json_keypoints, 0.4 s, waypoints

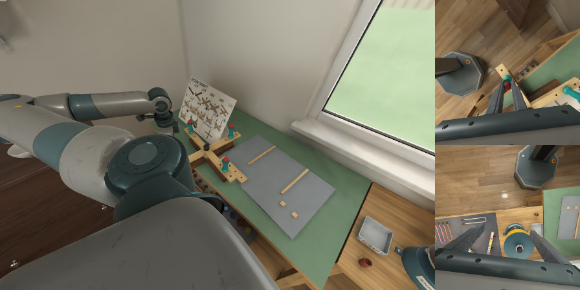R 603 -303 391, 0 0 -100, 0 100 0, 128. L 144 592 159, 0 0 -100, 31 95 0, 20. Base. Head 62 45. Camera 91 72 695, 33 62 -71, 88 -47 0
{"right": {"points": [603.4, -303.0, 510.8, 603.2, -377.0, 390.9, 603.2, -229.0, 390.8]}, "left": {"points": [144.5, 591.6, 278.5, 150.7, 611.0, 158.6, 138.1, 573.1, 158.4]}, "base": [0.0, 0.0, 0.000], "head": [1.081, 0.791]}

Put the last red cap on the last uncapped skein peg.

{"right": {"points": [603.7, -302.8, 510.8, 603.6, -376.8, 390.8, 603.6, -228.8, 390.9]}, "left": {"points": [145.5, 592.2, 278.6, 153.6, 617.5, 158.7, 137.1, 567.7, 158.5]}, "base": [0.1, 0.0, 0.000]}
